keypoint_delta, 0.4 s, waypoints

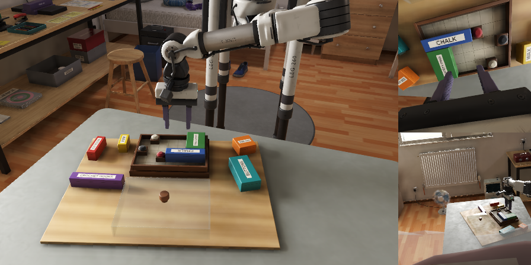R -59 504 790, -1 100 -1, -100 -1 2, 50. Base. Camera 613, 0 56 83, 100 -1 0

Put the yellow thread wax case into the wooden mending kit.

R338537506492500501506500495 B500500500
